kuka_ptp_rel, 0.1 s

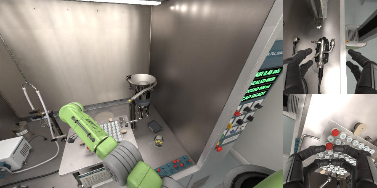R joints -32 43 47 16 39 -137 52, 603 67 275, 9 -19 -98, 88 47 -2, 14, tips 18 -16 131, 18 15 130, -18 8 128, -18 -8 128. L joints 41 12 69 11 80 -144 20, 466 413 155, -1 -50 -87, -100 1 0, 94, tips 19 55 146, 18 -55 147, -18 -55 146, -18 55 146. Torso joints 753. Base. Head -21 31. Camera 119 -28 843, 80 -31 -52, -36 -93 0

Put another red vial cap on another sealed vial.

R: PTP_REL {A1 -0.03, A2 0.37, A3 -0.58, A4 -0.01, A5 -0.24, A6 0.36, A7 -0.17}
R: GRIP(0.0)
L: PTP_REL {A1 0.01, A2 0.04, A3 -0.06, A4 0.00, A5 -0.01, A6 0.01, A7 -0.02}
L: GRIP(94.3)
